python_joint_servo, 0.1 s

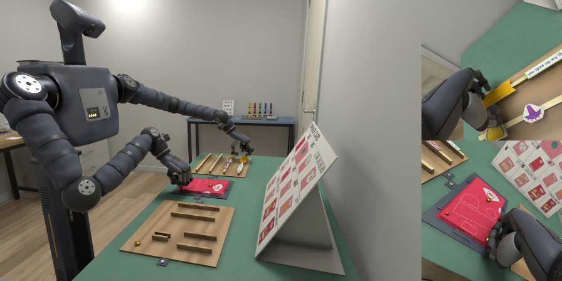R joints 38 9 -74 112 5 -101 72, 415 58 14, 0 0 -100, 100 7 0, 0, tips 18 39 107, 20 52 108, 7 44 74, -10 40 66, -22 39 60. L joints 37 68 -48 91 55 -47 29, 572 444 28, 2 0 -100, -100 -7 -2, 19, tips 17 -24 106, 17 -71 107, 6 -43 74, -10 -41 66, -22 -39 60. Torso joints 677. Camera 798 -727 412, -31 92 -24, 95 31 -2
right.servo_j([0.669, 0.163, -1.285, 1.954, 0.083, -1.762, 1.249])
right.gripper.move(0.000)
right.move_thumb(0.018, 0.039, 0.107)
right.move_index(0.020, 0.052, 0.108)
right.move_middle(0.007, 0.044, 0.074)
right.move_ring(-0.010, 0.040, 0.066)
right.move_little(-0.022, 0.039, 0.060)
left.servo_j([0.647, 1.181, -0.834, 1.585, 0.954, -0.825, 0.507])
left.gripper.move(0.019)
left.move_thumb(0.017, -0.024, 0.106)
left.move_index(0.017, -0.071, 0.107)
left.move_middle(0.006, -0.043, 0.074)
left.move_ring(-0.010, -0.041, 0.066)
left.move_little(-0.022, -0.039, 0.060)
torso.move(0.677)

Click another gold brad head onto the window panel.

right.servo_j([0.667, 0.163, -1.286, 1.952, 0.082, -1.759, 1.249])
right.move_thumb(0.018, 0.040, 0.106)
right.move_index(0.020, 0.050, 0.107)
left.move_little(-0.021, -0.039, 0.059)
